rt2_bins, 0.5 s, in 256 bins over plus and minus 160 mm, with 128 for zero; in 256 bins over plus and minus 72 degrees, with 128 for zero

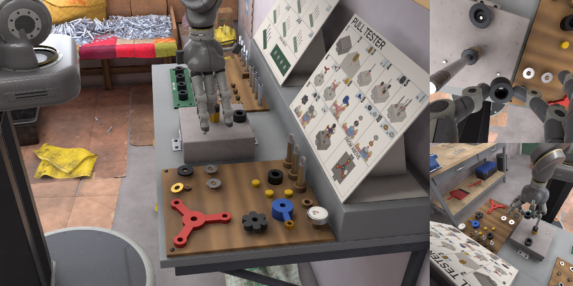R 463 -110 148, 0 -5 -100, 7 -100 5, 33, tips 0 -29 175, 30 95 176, 0 27 178, -30 97 176. Camera 220 -1124 716, 22 81 -55, 97 -26 0

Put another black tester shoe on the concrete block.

0 127 131 124 129 128 129 224 128 128 128 128 128 128 128 128 128 128 128 128
